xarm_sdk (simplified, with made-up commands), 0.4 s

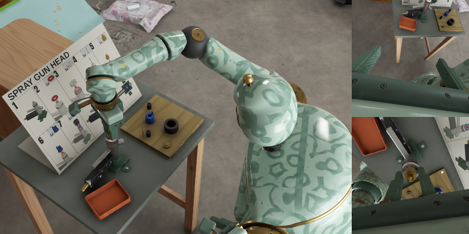R 603 -64 155, -1 0 -100, 76 -64 -1, 31. L 276 272 317, 61 -45 -65, -59 -80 -1, 110. Base. Camera 213 651 1125, 17 -64 -75, -96 -27 1
right.set_servo_cartesian([603.1, -63.8, 155.0, -179.6, 0.0, 49.9])
right.set_gripper_position(237)
left.set_servo_cartesian([275.7, 272.1, 316.7, -179.5, -49.5, -36.9])
left.set_gripper_position(850)
base.move(0.0, 0.0, 0.0)

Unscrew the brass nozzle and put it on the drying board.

right.set_servo_cartesian([603.4, -63.5, 154.6, -180.1, 0.1, -1.8])
left.set_servo_cartesian([275.7, 271.9, 316.8, -179.4, -49.5, -36.9])
base.move(0.1, 0.2, 0.0)
